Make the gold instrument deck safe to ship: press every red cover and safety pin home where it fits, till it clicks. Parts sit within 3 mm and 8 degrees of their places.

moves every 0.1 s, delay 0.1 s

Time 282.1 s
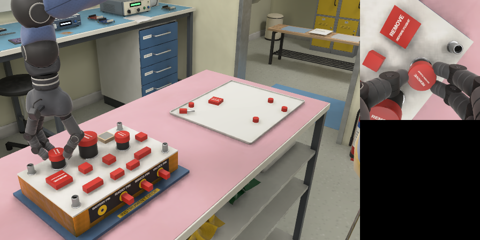C528 R423619445498600500402498518031t500473676i515527678m485526678e518495484

hold
hold
R500497498t500511496i500490497m500490497
R500498498t500499500i500499500m500499500
R500499498t500499500i500501500m500501500
Rt500498500i500503500m500503500
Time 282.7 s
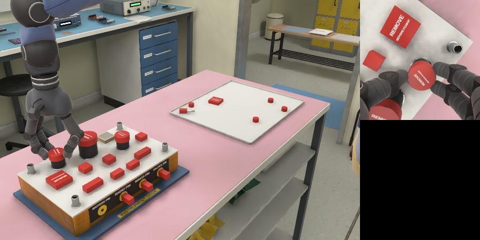C528 R422619445498600500402498518034t500471676i515528678m485527678e518495484

R501499498t500497500i500504500m500504500
R501497499t500495500i500505500m500506500e498498497
R501490499i500503500
R503482500
R512478506m500501499
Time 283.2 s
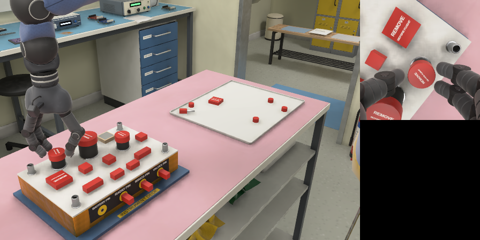C528 R423616445498600500402498518045t500466676i515533678m485533678e518493484

R523476514
R537479524499499500500m500499500e528484539
R547485530499498499500e535485545
R553490534e538491544
R554494534500498499500e540494542
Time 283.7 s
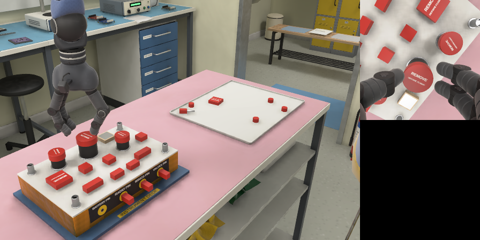C528 R443606458497600500401497516045t500465676i515533678m485533678e535483506

R555498534e544496542
R554500533500498499500e545497539
R554500534e544499535
R554502533499498498500e547499534
R554504533
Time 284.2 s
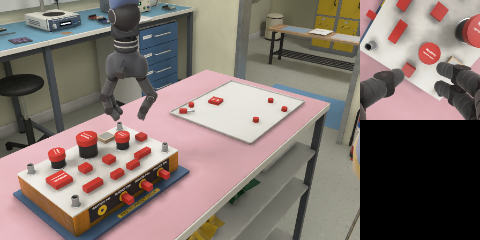C528 R469606475497600500401497513045t500465676i515533678m485533678e555481524

R554505533500499498500
R554504534500499499500e551501527
R553506533500498499500e551500524
R553506533500498499500e553502522
R552507532500498499500e553505519
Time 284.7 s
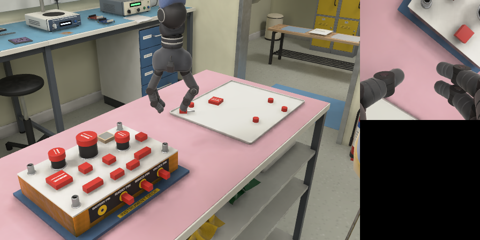C528 R498609494498600500401498510045t500465676i515533678m485533678e584480540

R552507533e555505517
R553509533500499499500e556503515
R553509533500498499500
R553511532
R552512532500499499500e557509507
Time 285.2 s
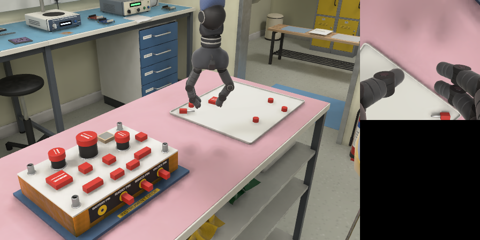C528 R527615512499600499400499507045t500465676i515533678m485533678e614482549

R552512532501498499500e554506504
R552513532e556507502
R552515532500499499500e556507500
R550518531500499499500e551509497
R546519529e546512496
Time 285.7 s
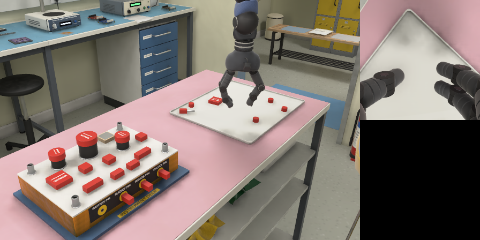C528 R555623530500600499400500504045t500465676i515533678m485533678e645486551

R539520523501499500500e542519496
R529519517501499500500
R518520509
R507514503
R502507500
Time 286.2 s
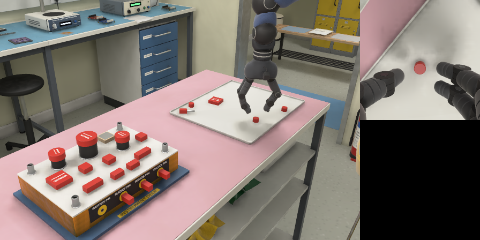C528 R571635541500600500400500503045t500465676i515533678m485533678e663493549

R500501499
hold
hold
R500505499500499500500t500504501i500495500m500495500e495498501
R500511499i500494500e493502501
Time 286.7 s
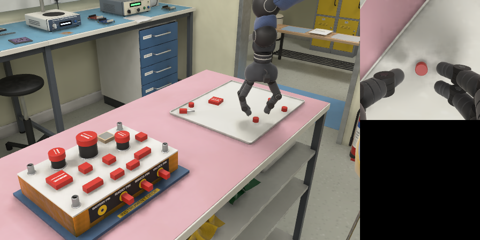C528 R571636541500600500400500503044t500466676i515532678m485532678e662493549

R500515499t500505500i500494500m500495500e494505501
R501516498t500506500i500494500m500495500
R500510499t500506500i500494500m500495500
R500505498t500506500i500494500m500495500
Rt500506500i500494500m500495500
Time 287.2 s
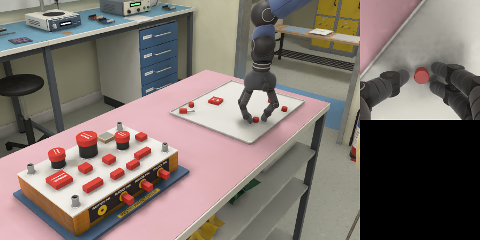C528 R571643541500600500400500502026t500475677i515523678m485524678e659495549

Rt500506500i500494500m500495500
Rt500506500i500494500m500495500
Rt500506500i500493500m500495500
Rt500506500i500493499m500495500
Rt500506500i500492499m500495500
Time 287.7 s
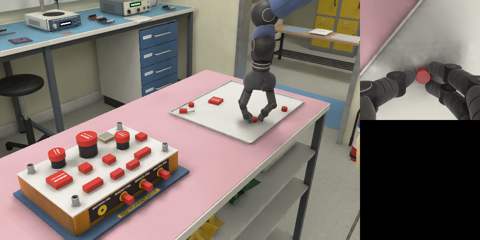C528 R571643541500600500400500502014t500483677i515521679m485518678e660495549

Rt500500499i500492499m500500499
Rt500503499i500496499m500498499
Rt500511495i500491496m500491497
Rt500521491i500484493m500484494
Rt500525488i500478491m500480492
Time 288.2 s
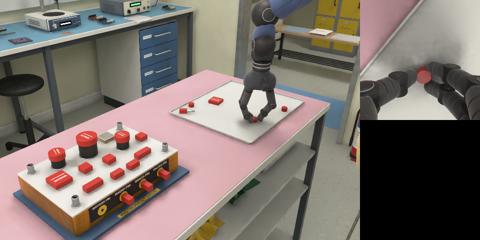C528 R571643541500600500400500502009t500486676i515519678m485516678e660495549

hold
hold
R501492498t500522489
R499483497
R490474490500498500500
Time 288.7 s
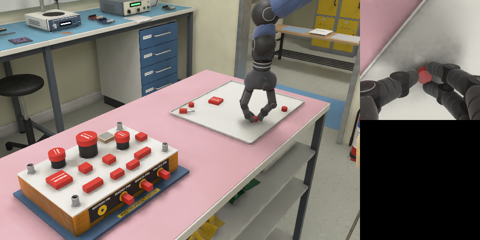C528 R571640541500600500400500502007t500487676i515519678m485515678e661494549

R482470480500496500500
R471469469500493500500e477489504
R462470462501491501500e465488504
R458473458500490500500e457491504
R456476456500490500500e451493503
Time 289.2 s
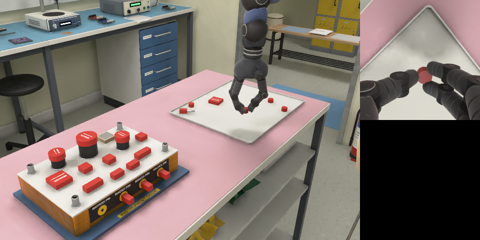C528 R555625525499600500401499489007t500487676i515519678m485515678e647488551

R455479455500490500500
R456481455499490501500e447493498
R456483454499490501500e446491496
R455483454500490501500e446494494
R454485453500489501500e443495491
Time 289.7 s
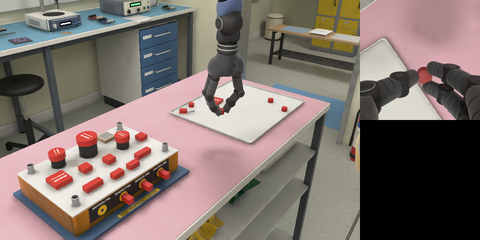C528 R530616501497600500405498470007t500487676i515519678m485515678e616484549

R454488452499489501500e443497488
R454490453499490501500e445498486
R454492453499490501500e444502482
R455494454500489501500e445501480
R457500456500490501500e447503478
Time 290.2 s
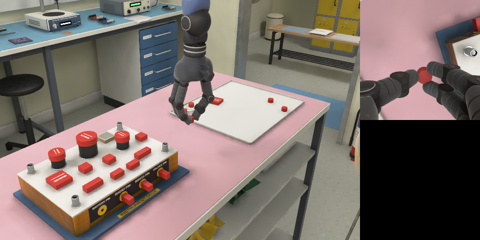C528 R508611479497600499411496454007t500487676i515519678m485515678e590482542

R463506461499491502500e456508479
R472513471499493502500
R485515483
R495513493500499501500
R500508499
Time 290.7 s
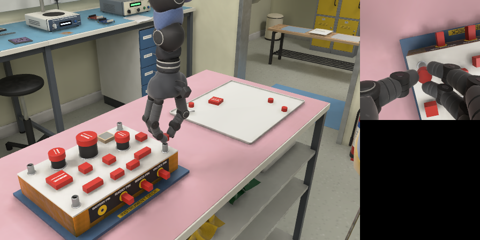C528 R492618463496600498418495443007t500487676i515519678m485514677e567488532

hold
hold
Ri500478491m500485494
hold
R500500498499500499500
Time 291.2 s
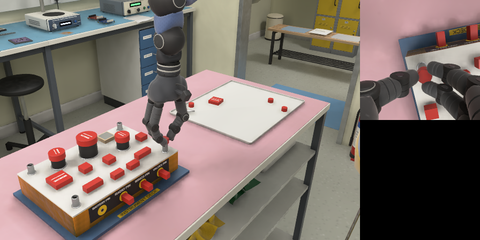C528 R492619463495600498418495443007t500487676i515519678m485514677e567488532

R501500499
R501501499
R501502499
R500505498
R500506498
